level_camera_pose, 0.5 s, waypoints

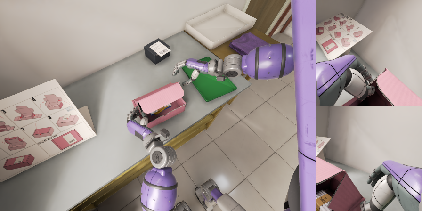R 73 524 441, -60 79 -9, -66 -43 62, 46, tips 15 16 124, 21 77 125, 4 78 125, -12 78 122. L -110 533 282, 1 30 95, 99 11 -5, 4, tips 16 -38 123, 21 -59 126, 4 -56 125, -12 -53 121. Base. Camera 1453, -5 87 49, 100 6 0
R518631360440579491434457562046t500500500i500500500m500500500r500500500 L473633320501530595599511495004t500500500i500500500m500500500r500500500 B500500500

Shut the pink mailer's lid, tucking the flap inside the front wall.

R515631360444582492422450538047 L473633321502530595599511495000t499498500i500503499r500501499
